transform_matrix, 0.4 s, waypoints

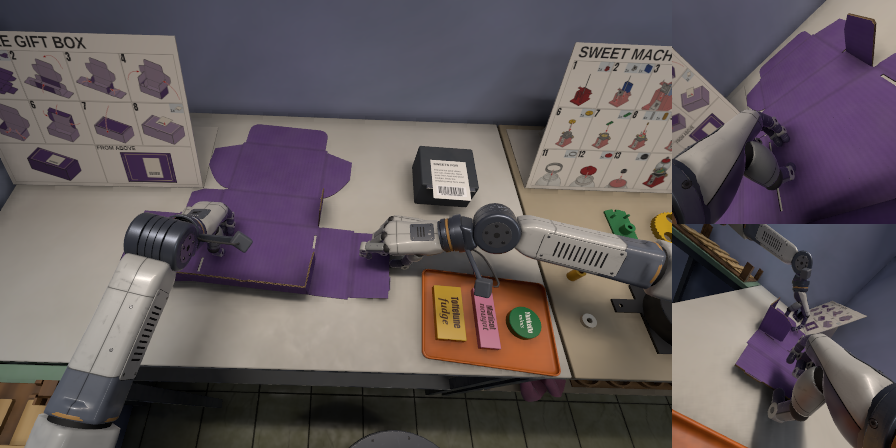R 538 -60 22, 16 39 -91, 34 84 42, 27, tips 17 17 107, 16 75 107, 6 44 74, -10 40 66, -21 39 60. L 676 220 16, 0 1 -100, -94 35 1, 33, tips 13 -24 123, 22 -71 124, 6 -72 124, -10 -41 65, -21 -39 58. Camera 314 118 631, 47 -18 -87, -31 -95 3
right matrix: -0.927 0.339 0.157 0.538 0.374 0.840 0.394 -0.060 0.002 0.424 -0.906 0.022; gripper: 0.027; thumb: 0.017 0.017 0.107; index: 0.016 0.075 0.107; middle: 0.006 0.044 0.074; ring: -0.010 0.040 0.066; little: -0.021 0.039 0.060
left matrix: -0.346 -0.938 -0.003 0.676 -0.938 0.346 0.007 0.220 -0.006 0.005 -1.000 0.016; gripper: 0.033; thumb: 0.013 -0.024 0.123; index: 0.022 -0.071 0.124; middle: 0.006 -0.072 0.124; ring: -0.010 -0.041 0.065; little: -0.021 -0.039 0.058

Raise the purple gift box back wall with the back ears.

right matrix: -0.927 0.284 0.246 0.548 0.376 0.699 0.609 -0.043 0.001 0.657 -0.754 0.050; gripper: 0.019; thumb: 0.014 0.024 0.104; middle: 0.007 0.044 0.074
left matrix: -0.353 -0.935 -0.036 0.672 -0.935 0.353 0.014 0.220 0.000 0.038 -0.999 -0.004; gripper: 0.040; thumb: 0.015 -0.019 0.124; index: 0.024 -0.074 0.125; middle: 0.006 -0.074 0.125; ring: -0.010 -0.041 0.064
